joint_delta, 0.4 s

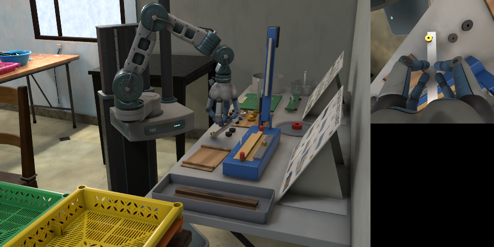R joints 40 -108 16 111 0 53 27, 320 225 99, 0 0 -100, 75 66 0, 26, tips 0 -22 155, 19 0 154, 0 24 156, -24 0 156. Torso joints 532. Base. Camera 1571 -578 613, -84 43 -33, 46 89 -2

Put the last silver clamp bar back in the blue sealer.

R529568543405496552628485t500500500i500500500m500495498r506500498 B500500500
